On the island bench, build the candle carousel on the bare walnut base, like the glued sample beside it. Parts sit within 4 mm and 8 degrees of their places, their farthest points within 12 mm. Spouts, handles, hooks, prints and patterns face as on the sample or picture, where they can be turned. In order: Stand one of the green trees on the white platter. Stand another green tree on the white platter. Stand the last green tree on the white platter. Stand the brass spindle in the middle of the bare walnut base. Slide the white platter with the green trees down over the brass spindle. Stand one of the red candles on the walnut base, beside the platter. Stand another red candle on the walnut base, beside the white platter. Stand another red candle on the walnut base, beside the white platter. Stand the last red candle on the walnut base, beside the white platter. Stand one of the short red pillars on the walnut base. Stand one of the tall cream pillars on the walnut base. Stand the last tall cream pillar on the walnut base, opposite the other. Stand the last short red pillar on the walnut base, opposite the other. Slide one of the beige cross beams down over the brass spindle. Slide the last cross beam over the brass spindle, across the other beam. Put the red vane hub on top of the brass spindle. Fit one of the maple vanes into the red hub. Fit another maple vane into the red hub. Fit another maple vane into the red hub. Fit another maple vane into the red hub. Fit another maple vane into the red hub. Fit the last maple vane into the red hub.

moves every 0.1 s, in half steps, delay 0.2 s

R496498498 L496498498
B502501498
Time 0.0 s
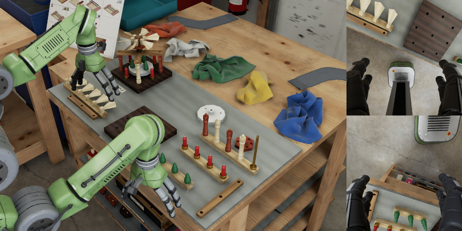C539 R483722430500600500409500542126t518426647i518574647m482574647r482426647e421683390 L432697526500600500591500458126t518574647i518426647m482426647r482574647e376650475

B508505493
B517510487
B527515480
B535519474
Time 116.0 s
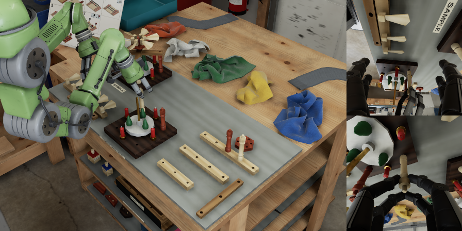C539 R471719551534593517460498592010t518488645i518513645m482506643r482496643e425684471 L430716574538587467566500575126t518574647i518426647m482426647r482574647e361679534

R499514497
R499516497
R500518496
R500518496
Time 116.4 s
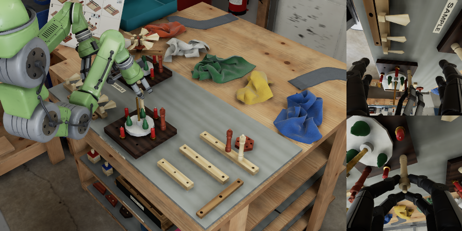C539 R471720551534592517460497592009t518488645i518513645m482506643r482496643e425685471 L430716574538587467566500575126t518574647i518426647m482426647r482574647e361679534

R500520496
R499524497
R500524496
R500522496
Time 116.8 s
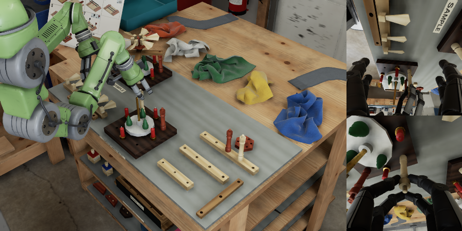C539 R471721551534592517460497592009t518488645i518513645m482506643r482496643e425685471 L430716574538587467566500575126t518574647i518426647m482426647r482574647e362679534

hold
hold
R500508496500500500500t500512495i500481492m500485492r500515492
R500500496t501500500i500499500m500499500r500501500
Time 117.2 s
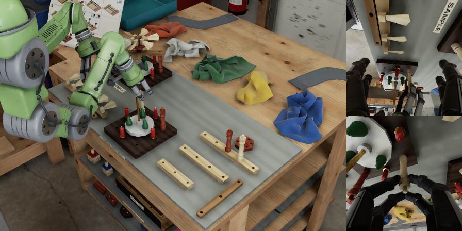C539 R471721551534592518460497592009t518488645i518513645m482506643r482496643e425685471 L430716574538587467566500575126t518574647i518426647m482426647r482574647e362679534

R500498496t500499500i500501500m500501500r500499500
Rt500499500i500501500m500501500r500499500
R499494497t500498499i500501499m500501499r500499499
R499486497t500498500i500502500m500502500r500498500
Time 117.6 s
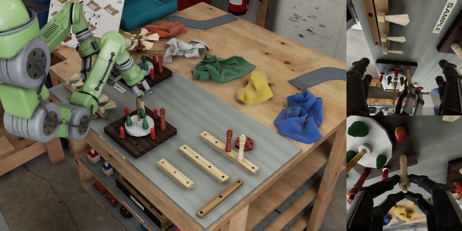C539 R471721551533593517460497592014t518486645i518516646m482508644r482494644e424685471 L430717574538587467566500575126t518574647i518426647m482426647r482574647e362679534

R499466497t500491500i500507500m500511501r500487501
R502450496t500490501i500508500m500512502r500486502
R517448486m500511502r500487502
R536456472500504500500t501499501i500502501m500507502
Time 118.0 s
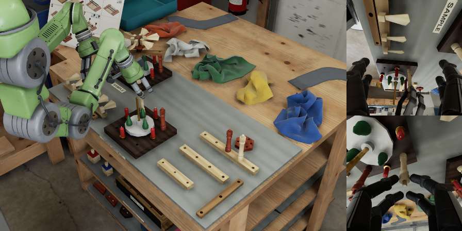C539 R471715551534592518460497592027t518478646i518521646m482516645r482485645e425684472 L430716574538587467566500575126t518574647i518426647m482426647r482574647e361679534

R560466454500508500500m500504501r500496501
R580474441500512500500
R593482432498512499500
R596488431498514499500
